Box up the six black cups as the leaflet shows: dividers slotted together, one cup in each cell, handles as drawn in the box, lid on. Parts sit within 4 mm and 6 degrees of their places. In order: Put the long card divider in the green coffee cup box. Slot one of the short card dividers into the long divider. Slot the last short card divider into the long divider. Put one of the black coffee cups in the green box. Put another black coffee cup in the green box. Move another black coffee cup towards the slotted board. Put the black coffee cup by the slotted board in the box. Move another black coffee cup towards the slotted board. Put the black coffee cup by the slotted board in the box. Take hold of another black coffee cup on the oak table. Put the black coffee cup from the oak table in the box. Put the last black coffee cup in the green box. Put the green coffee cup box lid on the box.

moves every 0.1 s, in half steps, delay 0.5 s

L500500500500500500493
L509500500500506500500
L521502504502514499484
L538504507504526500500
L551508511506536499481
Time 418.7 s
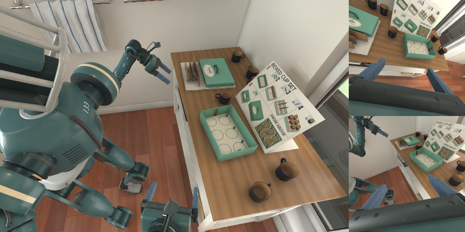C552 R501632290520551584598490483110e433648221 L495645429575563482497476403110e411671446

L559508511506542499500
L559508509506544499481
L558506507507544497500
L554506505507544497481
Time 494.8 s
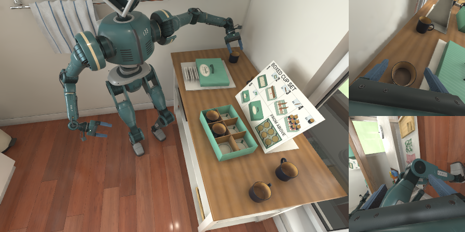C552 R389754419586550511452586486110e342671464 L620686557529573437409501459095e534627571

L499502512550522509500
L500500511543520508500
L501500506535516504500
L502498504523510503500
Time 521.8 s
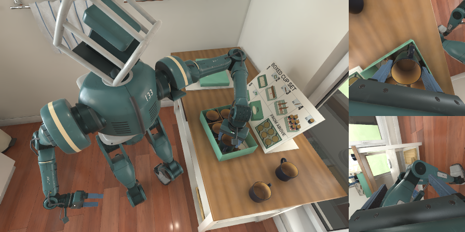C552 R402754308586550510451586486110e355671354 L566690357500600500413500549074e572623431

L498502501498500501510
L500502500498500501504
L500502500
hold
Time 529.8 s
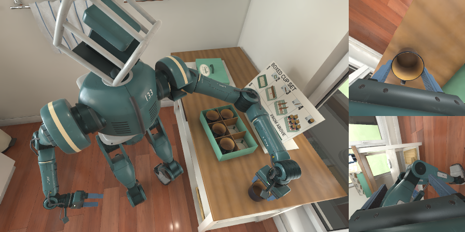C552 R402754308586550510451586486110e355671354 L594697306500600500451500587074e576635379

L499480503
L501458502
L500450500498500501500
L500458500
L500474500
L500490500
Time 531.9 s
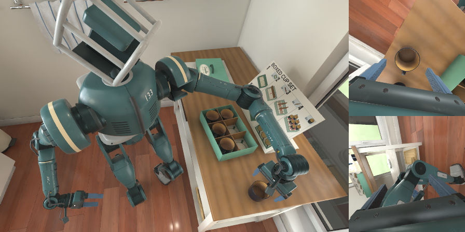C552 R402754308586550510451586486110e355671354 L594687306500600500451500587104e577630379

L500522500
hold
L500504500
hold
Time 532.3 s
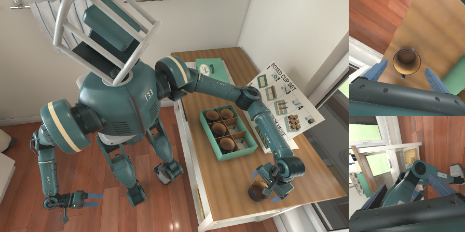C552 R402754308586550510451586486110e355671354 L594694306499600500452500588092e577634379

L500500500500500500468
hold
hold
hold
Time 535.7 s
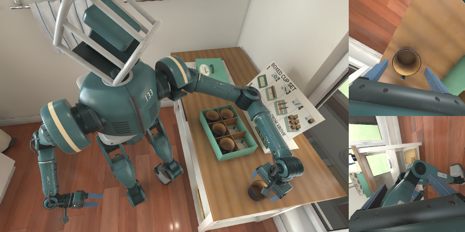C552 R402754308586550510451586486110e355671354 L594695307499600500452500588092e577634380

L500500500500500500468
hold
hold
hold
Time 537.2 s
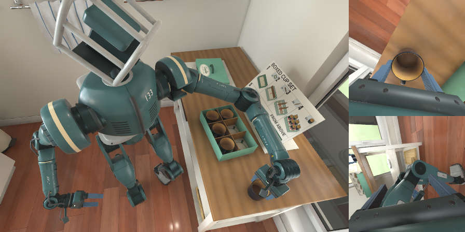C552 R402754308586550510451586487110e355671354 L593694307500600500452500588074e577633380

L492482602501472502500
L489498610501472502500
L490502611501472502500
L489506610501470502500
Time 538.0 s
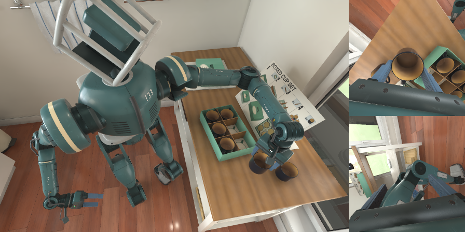C552 R402754308586550510451586486110e355671354 L591672333500600499433501574074e579623410

L495508553501484502500
L497504528
hold
L500500500
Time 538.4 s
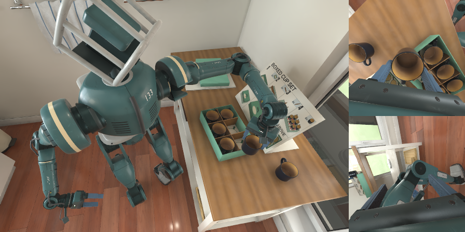C552 R402754308586550510451586486110e355671354 L589674355500600499418501557074e572620431

hold
hold
L501508497
L501520497
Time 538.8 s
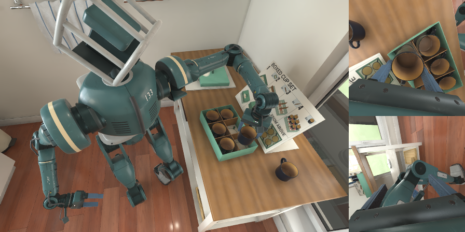C552 R402754308586550510451586486110e355671354 L588676365499600499413500549074e569619438

L501528497500498500500
L500530500
L500538500
L500546500
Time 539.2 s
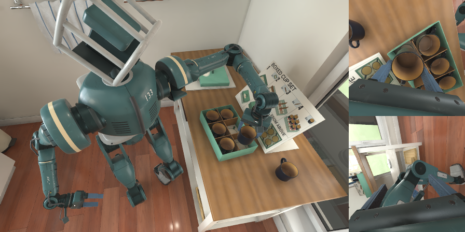C552 R402754308586550510451586486110e355671354 L588676365499600499413500549074e569619437

L500556500
L500556500
L500548500
L499534498
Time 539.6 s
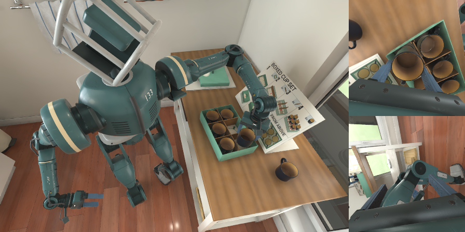C552 R402754308586550510451586486110e355671354 L588682364499600499413500549074e569619437

L500518500
hold
hold
L501506502500500500510
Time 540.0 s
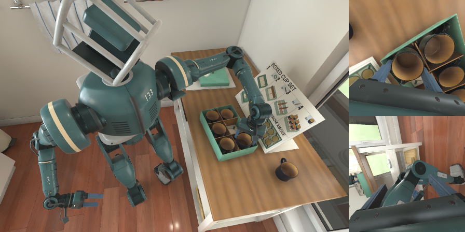C552 R402754308586550510451586486110e355671354 L588694364499600499413500549074e570621435

L500506500500500500504
hold
hold
L499494503
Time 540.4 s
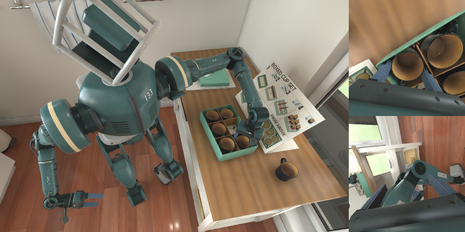C552 R402754308586550510452586486110e355671354 L588697364500600499413500549074e571622434

L501472502
L505446498
L524436481500494500500
L544444461500486500500
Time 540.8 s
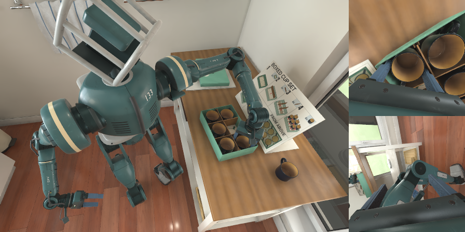C552 R402754308586550510451586486110e355671354 L588697364500600499413500549078e571622434

L565464445502482499500
L577484436502480499516e532514425
L583496431500478500500
L583502431500478500523
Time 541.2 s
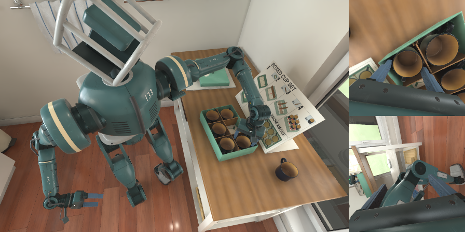C552 R402754308586550510451586486110e355671354 L589690364500600499413500548078e571621435

L582508433502476499500
L582512433501474497500
L578512435499476498500
L574514439499478498500
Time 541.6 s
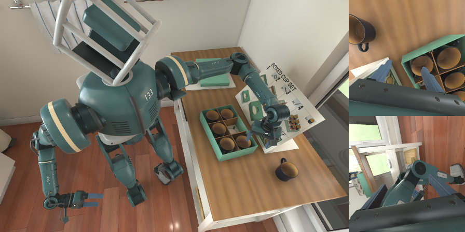C552 R402754308586550510451586486110e355671354 L603684352500600499407500536085e577624420

L560512452501484497500
L542510466501488497500
L523504483
hold
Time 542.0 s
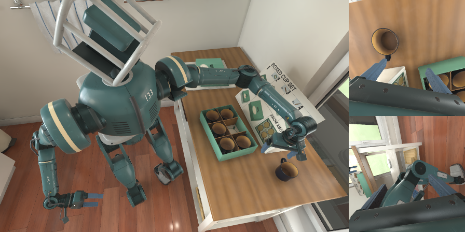C552 R402754308586550510451586486110e355671354 L620685338499600500402499519103e580627398

hold
hold
L500520500
L498538501500498500493
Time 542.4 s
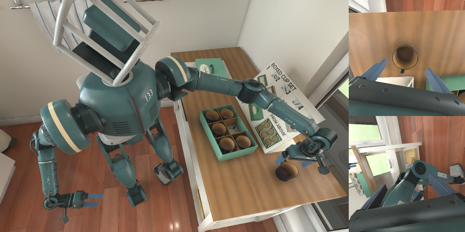C552 R402754308586550510451586486110e355671354 L631687329499600500400499508103e578628382

L498544501
L500536500500498500490
L500528500
L500522500
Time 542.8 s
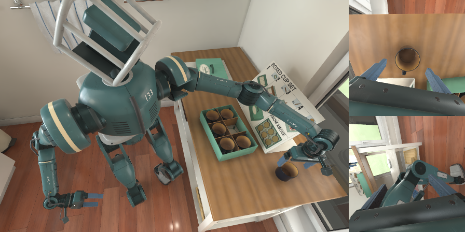C552 R402754308586550510451586486110e355671354 L631687329500600500400500508103e578628382

hold
L500504500
hold
L500500500500500500468
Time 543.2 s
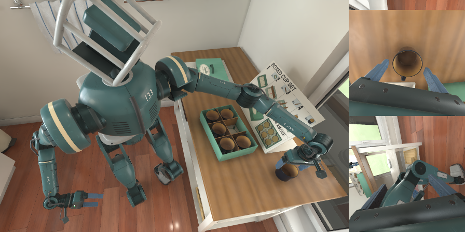C552 R402754308586550510451586486110e355671354 L631695329500600500400500507092e577632381

hold
hold
hold
hold
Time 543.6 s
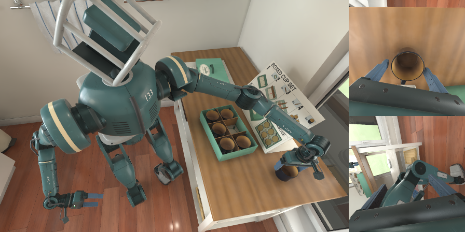C552 R402754308586550510451586486110e355671354 L631698329500600500400500507092e577632380

hold
hold
hold
L500476500
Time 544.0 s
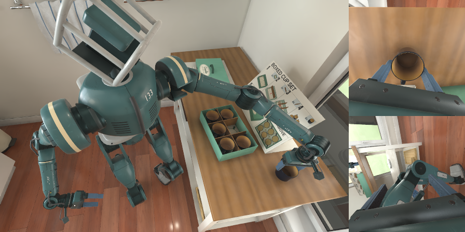C552 R402754308586550510451586486110e355671354 L631698329500600500400500507074e577632380

L500448500
L499416503
L493400505
L471404513500506500500
L447420523500510500500
L426448541500512500500
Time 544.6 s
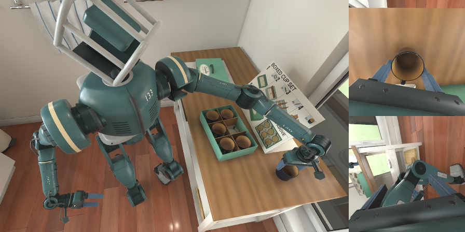C552 R402754308586550510451586486110e355671354 L631693329500600500400500507074e578630382

L417474554501512502500
L417494569501512502500
L425502579501512502500
L431506587501518502500
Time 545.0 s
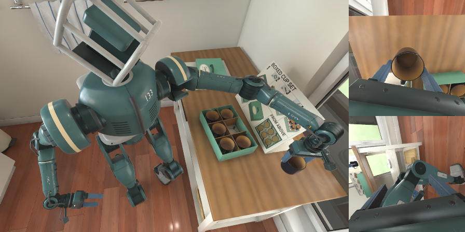C552 R402754308586550510451586487110e355671354 L625674332500600500401500510074e580623392

L436508589501522502500
L439510590501524502500
L440512592501522502500
L441512594501520502500
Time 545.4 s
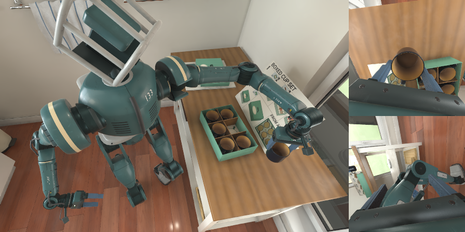C552 R402754308586550510451586486110e355671354 L609671345501600500402501519074e578622413

L444512592501520502500
L450512585501518502500e441482580
L455510577501514502500
L467506558499510503500
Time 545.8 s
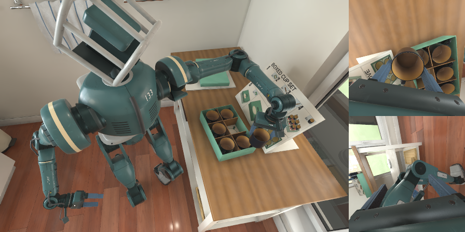C552 R402754308586550510451586486110e355671354 L596673363501600500406501535074e571619434

L476504541501508502500
L487502521
hold
hold
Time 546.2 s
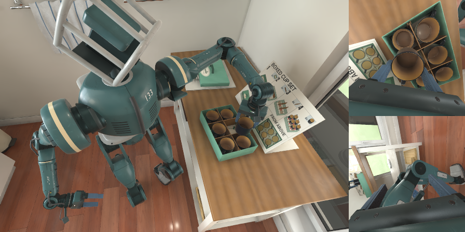C552 R402754308586550510451586486110e355671354 L586675381500600500411500546074e559615451

hold
L502512499
L500524500
L500530500
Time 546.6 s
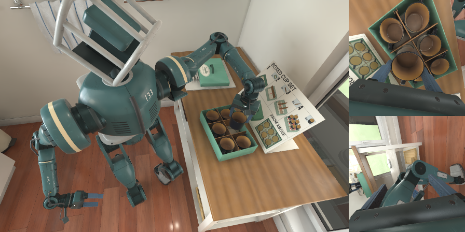C552 R402754308586550510451586486110e355671354 L582676387500600500413499549074e554614456

L500530500
L500538500
L500548500
L500554500
L499554498498500501500
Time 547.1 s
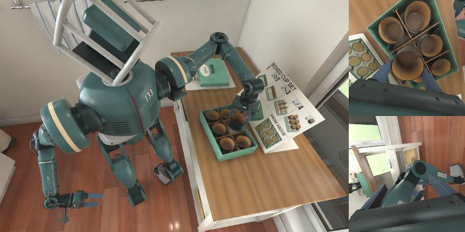C552 R402754308586550510451586486110e355671354 L582679387500600501413499549074e554613455

L498546501
L500534500
L500518500
hold
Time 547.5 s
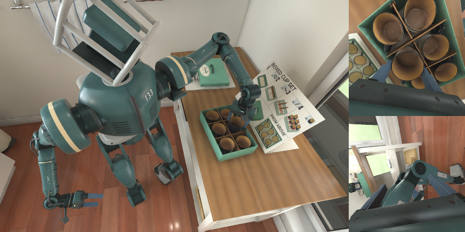C552 R402754308586550510451586486110e355671354 L582689387500600501413499549074e556614453

hold
L500506500500500500510
L500506500500500500504
L500500500
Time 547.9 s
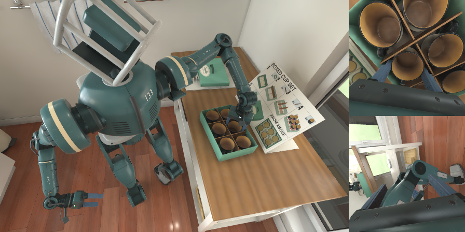C552 R402754308586550510451586486110e355671354 L582697387499600500413499549074e558614452

L498474501
L498448501
L500440500e486500513
L500446500e489504509
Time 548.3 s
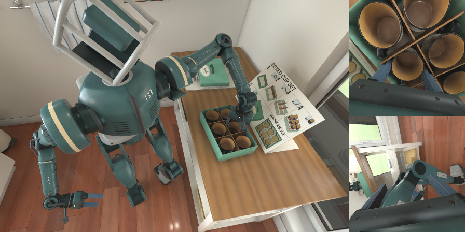C552 R402754308586550510451586486110e355671354 L582698387499600500413499549083e558614451

L500468500
hold
hold
hold
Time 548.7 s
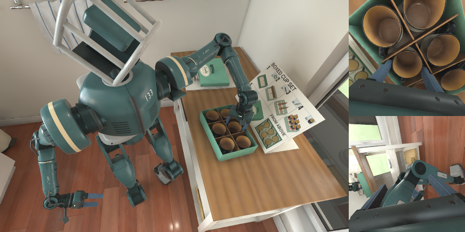C552 R402754308586550510451586486110e355671354 L582691387499600500413500549078e556613454

B498501502
B493505507
B487511514
B480517522
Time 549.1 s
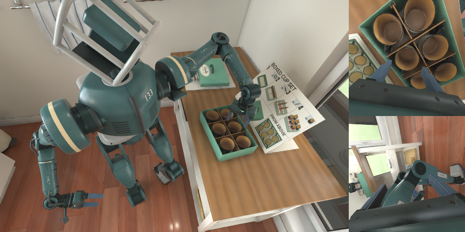C552 R402754308586550510451586486110e355671354 L582685387499600500413500549078e555614454

B473521529
B466525536
B461529541
B458532545
B455534548
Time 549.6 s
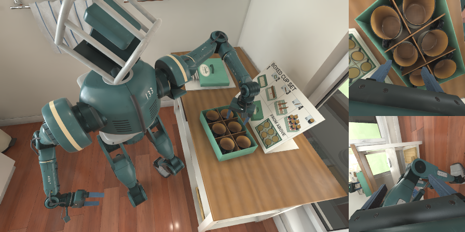C552 R404754311586550513452586485110e357671356 L582685395499600500412499547078e552614465

B453534550
B452535551
B453535551
B454534549
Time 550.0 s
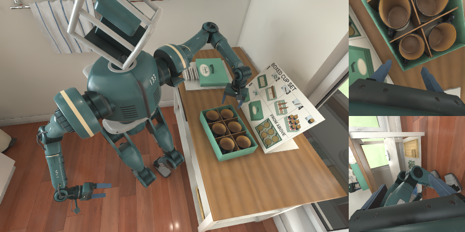C552 R412754325584550522454586480110e360671365 L580685427499600500407499537078e542614496

B457532546
B461529542
B466525537
B472521530
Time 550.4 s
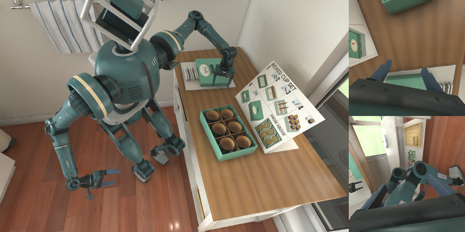C552 R419754345580550534457586473110e362671377 L571685471499600500403500523078e523614533

B479517523
B486512516
B492506509
hold
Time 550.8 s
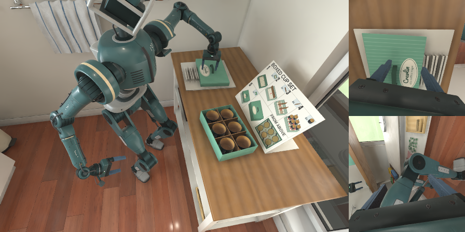C552 R424754363575550544461586468110e363671387 L557685508500600499400500510078e503614561

hold
hold
hold
hold
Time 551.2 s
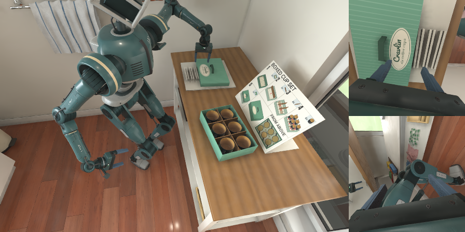C552 R425753371572550548463586466110e363671391 L550685524500600499400500504078e494614572

hold
L509500481485498500491
L521498463468496501477
L533498451451496502500
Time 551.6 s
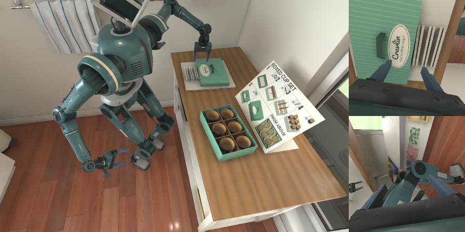C552 R425754372572550549463586466110e363671391 L549685525499600500400499504078e493614572

L539498450444496501481
L545498458438494499500
L549496472438494499500
L552496490440494498500
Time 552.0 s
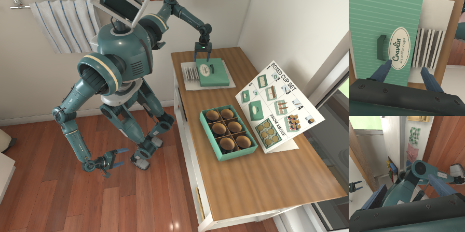C552 R425754372572550549463586466110e363671391 L551685521499599489400499502069e494614572

L552498503445494498500
L543500509455494498500
L533498510469496498500
L518498505482498499500
